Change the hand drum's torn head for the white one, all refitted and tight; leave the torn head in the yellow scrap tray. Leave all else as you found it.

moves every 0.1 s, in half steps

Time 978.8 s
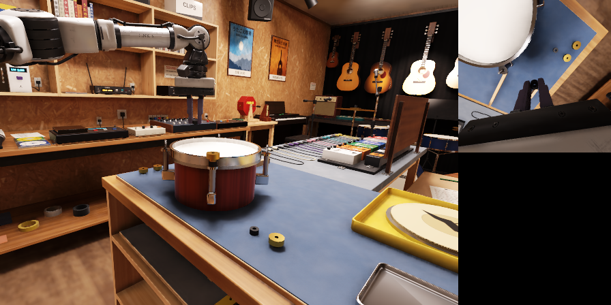C514 R478525433500600500400500501016e402477383

R590500463e573502494
R578500468500498500500
R558500478
R531500487
hold
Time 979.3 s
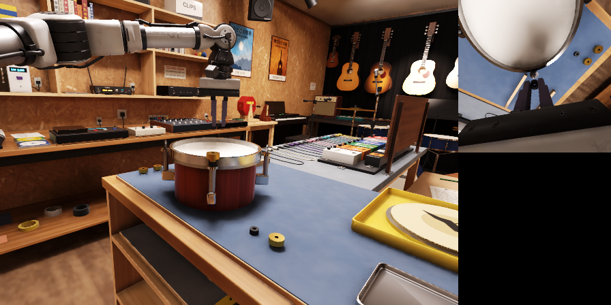C514 R494525427500600500400500500016e417478381

R500498500
hold
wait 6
R499500499
hold
hold
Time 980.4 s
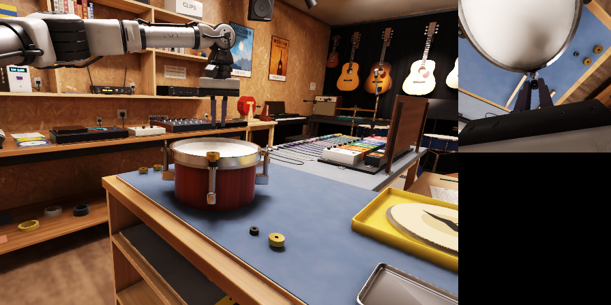C514 R494525427500600500400500500016e417478381

hold
R501514499
R500526497
R500526497
R500520500
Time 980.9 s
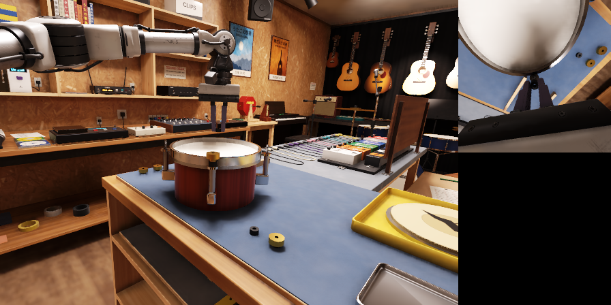C514 R494529427500600500400500500016e416480382

R500516500
R500512500
R500508500
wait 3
R500504500
R500504503
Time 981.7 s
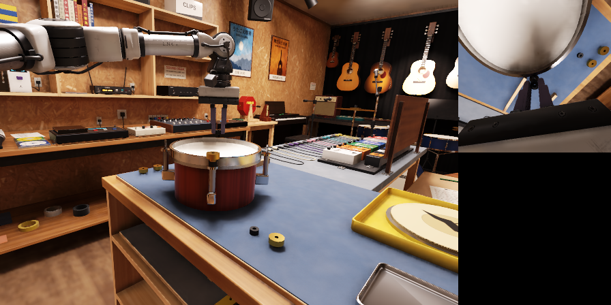C514 R494530427500600500400500500016e416481382

R499504504
R497504503
R496504499
R496504496
R498504496
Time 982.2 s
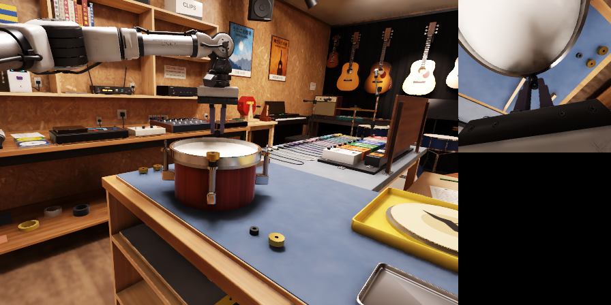C514 R493530427500600500400500500016e415481382

R503504494
R505504494
R507504498
R507504501
R504504504
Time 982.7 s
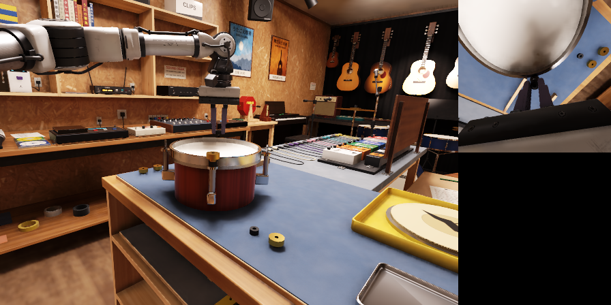C514 R494530426500600500400500500016e416481382

R503504506
R499504507e501496499
R496500504
R496500499
R497502497
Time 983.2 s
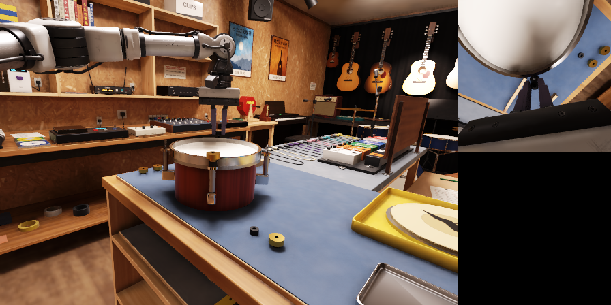C514 R494531427500600500400500500016e416481382

R499504499
R499504499
R497504500
hold
R497502500
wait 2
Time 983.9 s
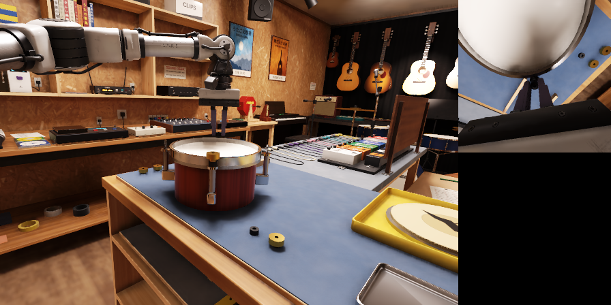C514 R494532427500600500400500500016e415481382

R499508499
R499514499
R500518500
R500516500499500501513
R500510500
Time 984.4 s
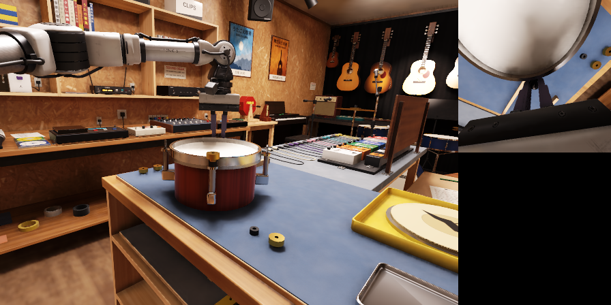C514 R494535427500600500400500500016e415483383

R500504500500500500500
hold
hold
hold
R501492499
R501482499
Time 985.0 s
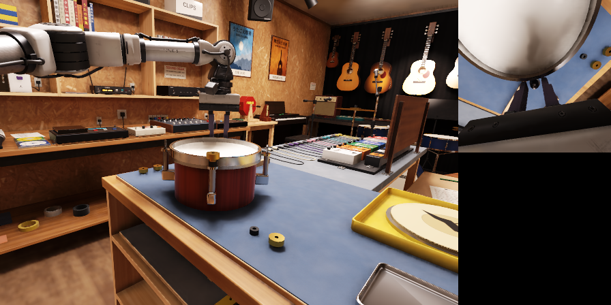C514 R494534427500600500400500500029e415483383

R500478500
R497478500
R486472501500494500500
R467468500500486500504e469474499
R439472501500474500500e439472501
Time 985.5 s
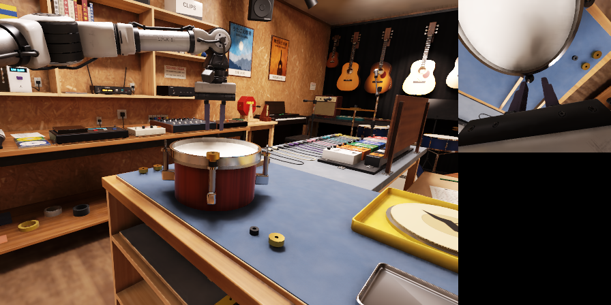C514 R491528427500600500400500495029e413479382

R415482501500464500507e414476502
R402492500499460499500e402480500
R400498500499460499503e405480494
R400500500499460501500
R400506500499458501500
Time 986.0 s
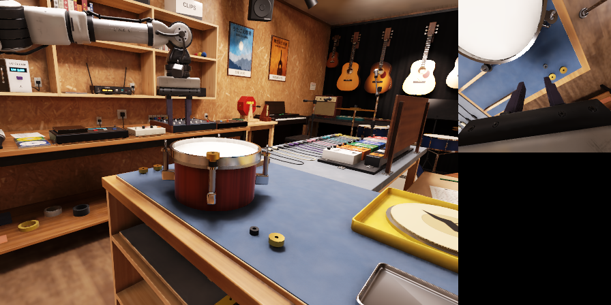C514 R463525427500600500410500456039e387473381

R402518500499456501500e412518490
R408532500499454501504e416530491
R424556501499452501500e433526490
R442576501500452500500e447522490
R460588502500456500500
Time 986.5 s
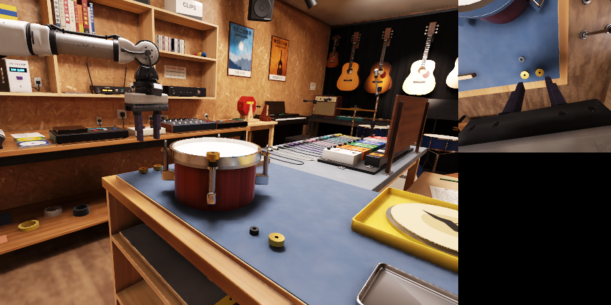C514 R442539427500600501438500422043e367478378

R475586501499462499500
R483574501499470499500
R487554499500478500500
R493528499500488500500
hold
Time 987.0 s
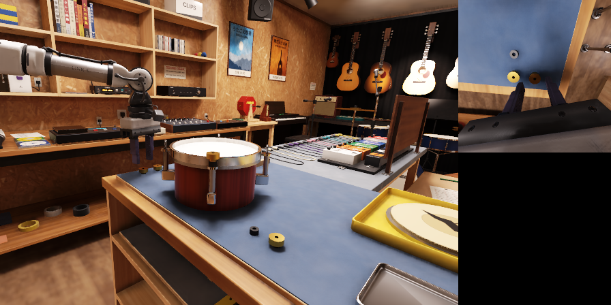C514 R438554427501600500456500410043e362486378

hold
hold
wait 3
R500516500e500500500
R499532501
R500534500
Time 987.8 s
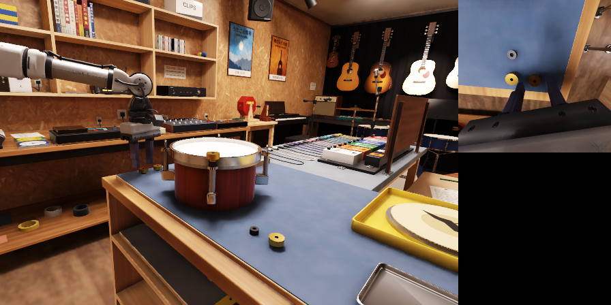C514 R438558427500600500456500410043e363487378

R500530500500500500460
R500516500500500500460
R500506500500500500460
hold
hold
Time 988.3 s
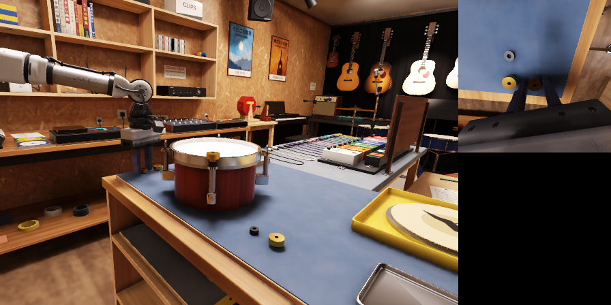C514 R438561427500600500456500410027e363489379

R500500500500500500467
hold
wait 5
R500490500
R500478500
R503460500501498501500
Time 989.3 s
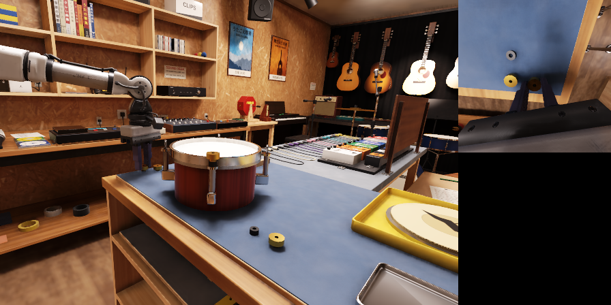C514 R438558427500600500456500410026e362488379

R506444500501494501500e508468497
R513424498499488501500e515456495
R520408499499486501500e521452495
R527400500500484500500e527452495
R534402501500482500500e534454496
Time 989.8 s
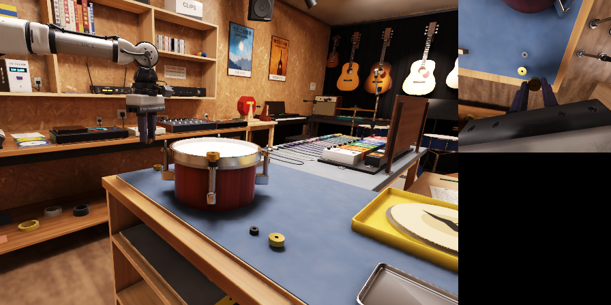C514 R443535427500600500467500406026e367477377

R554414500500480500500e550466505
R574432500500480500500e566492517
R591458499500480500500e580504522
R599480501500480500500e591504519
R605492501500482500500e597504513
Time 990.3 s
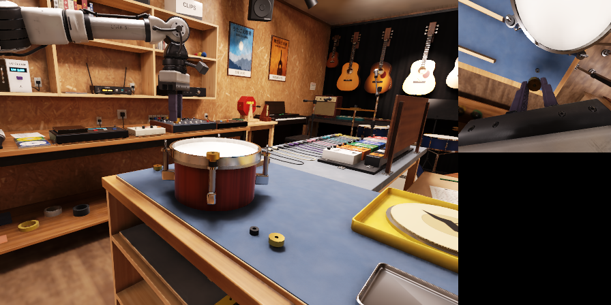C514 R466522427499600499486499401026e386474381

R605498501501484499500e599504507
R605500501503484500500e600504500
R600500500503484500500e602508495
R584500501501486499500e587510493
R562500500501490499500e565508491
